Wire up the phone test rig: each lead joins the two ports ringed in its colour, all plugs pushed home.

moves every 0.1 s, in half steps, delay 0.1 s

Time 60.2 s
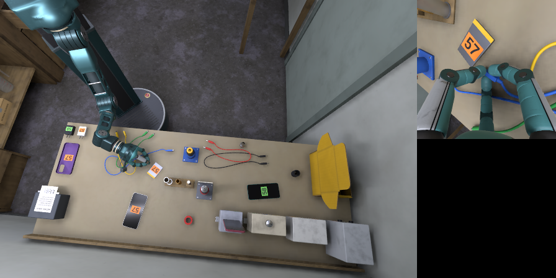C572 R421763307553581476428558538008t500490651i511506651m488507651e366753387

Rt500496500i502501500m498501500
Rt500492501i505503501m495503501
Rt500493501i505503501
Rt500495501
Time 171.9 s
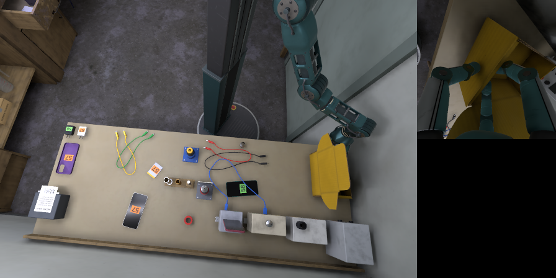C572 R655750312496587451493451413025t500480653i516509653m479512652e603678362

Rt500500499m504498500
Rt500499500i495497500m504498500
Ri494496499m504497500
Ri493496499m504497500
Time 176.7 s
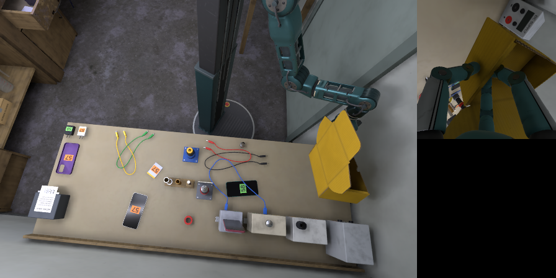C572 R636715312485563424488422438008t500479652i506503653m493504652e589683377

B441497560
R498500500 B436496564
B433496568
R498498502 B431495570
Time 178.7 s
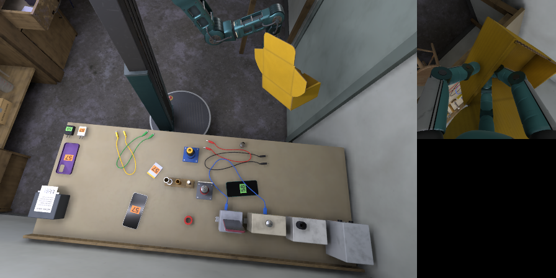C572 R583716410532563429527422443008t500479652i506503653m493504652e506683436

B442500496
B437500497
B434500497
B433500497
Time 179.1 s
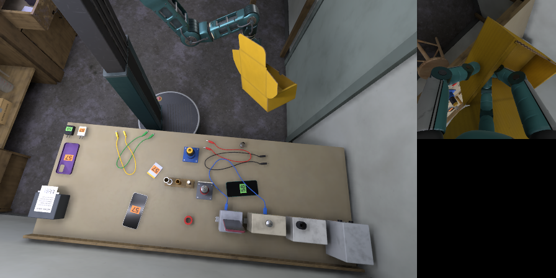C572 R556715407533563429527422443008t500479652i506503653m493504652e482683435

B435501497
B438501497
B444501498
B451501499
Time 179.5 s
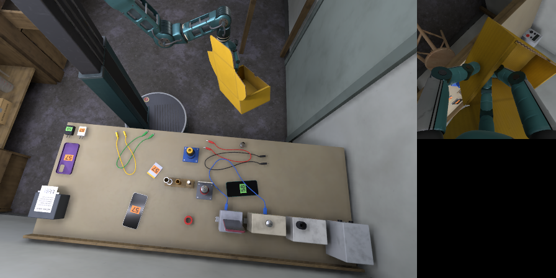C572 R528714405533563429526422443008t500479652i506503653m493504652e454683432

B460501500
B470501501
B481500501
B492500501
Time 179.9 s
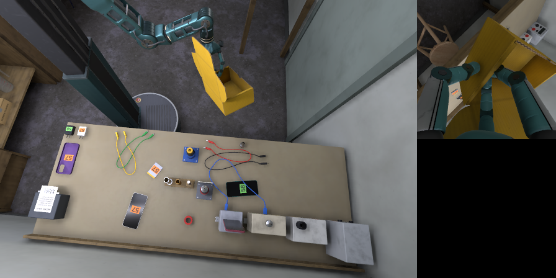C572 R512714403532563429526422443008t500479652i506503653m493504652e436683431

hold
hold
hold
hold
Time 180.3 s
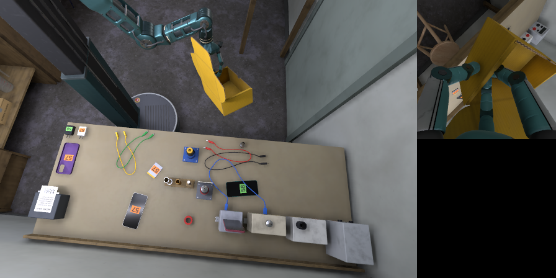C572 R512715403532563429526422443008t500479652i506503653m493504652e434683431

hold
hold
hold
hold
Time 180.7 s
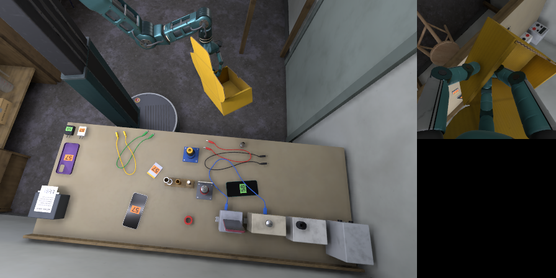C572 R511715404532563429526422443008t500479652i506503653m493504652e434683431

R500500488
R493500472500502500500
R484498449500504500500
R480498429500506500500
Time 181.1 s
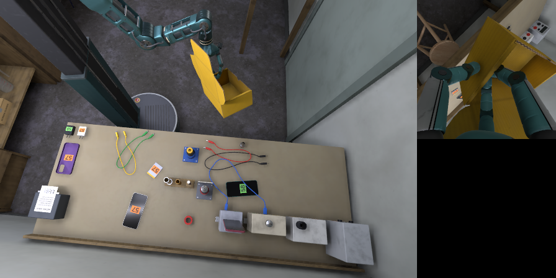C572 R511715400531563429526422443008t500479652i506503653m493504652e434683430

R473500415498508500500
R469500409498508500500
R465500409500508500500
R459500409500508500500
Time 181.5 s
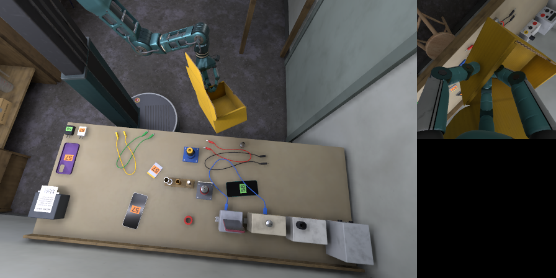C572 R505715381528563427523422441008t500479652i506503653m493504652e431684423

R453498412498508500500
R451498414498508500500
R447498416498508500500
R443500418498508500500
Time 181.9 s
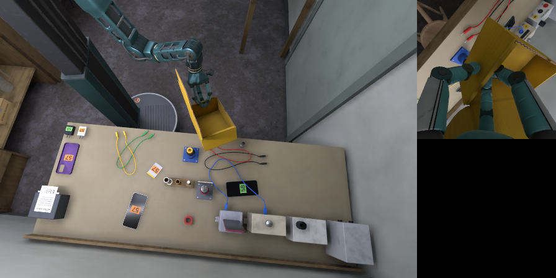C572 R495715362524563426519422440008t500479652i506503653m493504652e427686417

R441500422498508500500
R437500424500508500500
R434498428500508500500
R430498430498508500500
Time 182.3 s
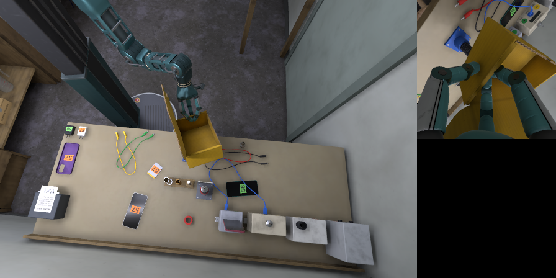C572 R482715344519563425516422439008t500479652i506503653m493504652e421687411

R428500432498508500500
R424500435498510500500
R422498441500510500500
R420498445500508500500
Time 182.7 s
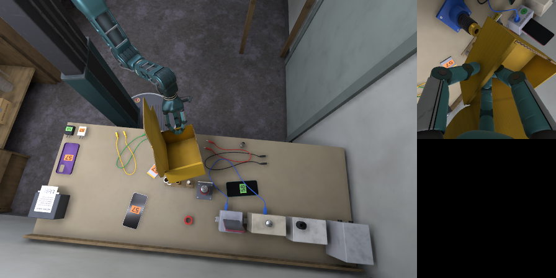C572 R466715330515563423512422438008t500479652i506503653m493504652e416688407

R416500447498508500500
R412500449498508500500
R412500455500508502500
R413504459502508502500
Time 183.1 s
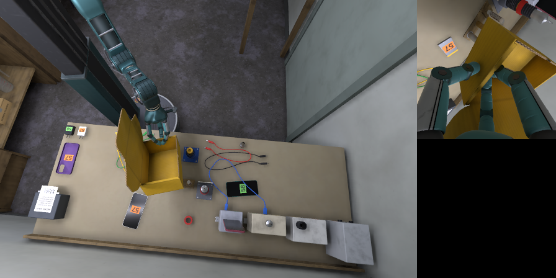C572 R447715318511563423508422438008t500479652i506503653m493504652e409688404

R411512463504508502500
R409518465506508502500
R409524469510508502500
R409526473512508504500
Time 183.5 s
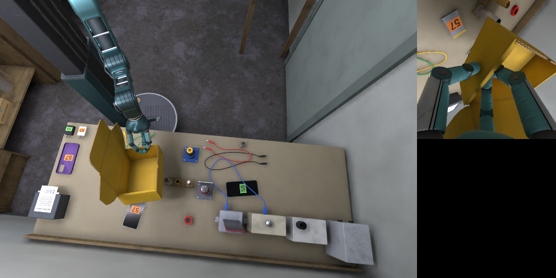C572 R428718310506566425506425434008t500479652i506503653m493504652e404688400

R407530479512508504500
R407532483514508504500
R410534487516508503500
R410534489516508501500
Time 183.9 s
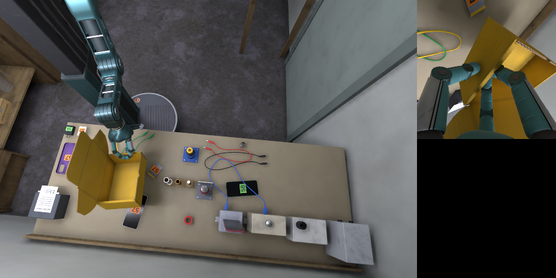C572 R408725306501574433503433426008t500479652i506503653m493504652e398687396

R408534493514508502500
R406532497514508502500
R406532503514508504500
R406530505512508502500
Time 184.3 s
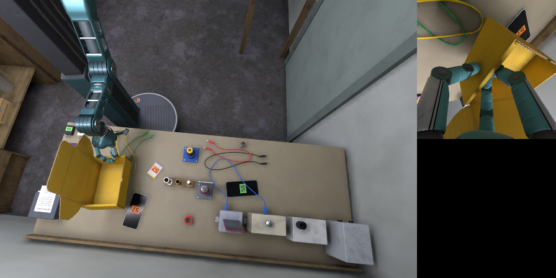C572 R387733305497581442500442419008t500479652i506503653m493504652e392685390

R406526509510508502500
R408520513508508502500
R418514515506506502500
R430508514504506502500
